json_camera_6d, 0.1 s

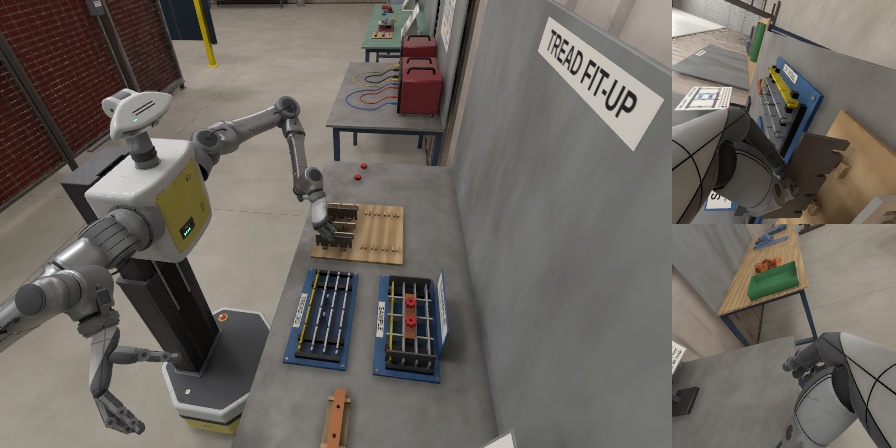R -329 305 644, 80 51 32, -34 82 -47, 104, tips 9 -10 133, 25 112 135, 7 113 135, -11 113 131. L -10 50 1309, 58 72 40, 19 -59 79, 0, tips 17 -44 134, 18 -58 135, 7 -48 68, -11 -46 61. Base. Camera 959, -3 -75 -66
{"right": {"position": [-0.329, 0.305, 0.644], "rotation": [0.502, -0.268, -0.823, -0.338, 0.815, -0.471], "gripper": 0.104, "thumb": [0.009, -0.010, 0.133], "index": [0.025, 0.112, 0.135], "middle": [0.007, 0.113, 0.135], "ring": [-0.011, 0.113, 0.131]}, "left": {"position": [-0.010, 0.050, 1.309], "rotation": [-0.796, 0.380, 0.472, 0.188, -0.586, 0.788], "gripper": 0.000, "thumb": [0.017, -0.044, 0.134], "index": [0.018, -0.058, 0.135], "middle": [0.007, -0.048, 0.068], "ring": [-0.011, -0.046, 0.061]}, "base": [0.000, 0.000, 0.000]}

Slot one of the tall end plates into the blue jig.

{"right": {"position": [-0.329, 0.305, 0.644], "rotation": [0.501, -0.268, -0.823, -0.337, 0.815, -0.471], "gripper": 0.104, "thumb": [0.009, -0.010, 0.133], "index": [0.025, 0.112, 0.135], "middle": [0.007, 0.113, 0.135], "ring": [-0.011, 0.113, 0.131]}, "left": {"position": [-0.012, 0.026, 1.277], "rotation": [-0.796, 0.380, 0.472, 0.187, -0.586, 0.788], "gripper": 0.000, "thumb": [0.021, -0.075, 0.118], "index": [0.024, -0.027, 0.118], "middle": [0.007, -0.048, 0.067], "ring": [-0.011, -0.046, 0.060]}, "base": [0.000, 0.000, 0.000]}
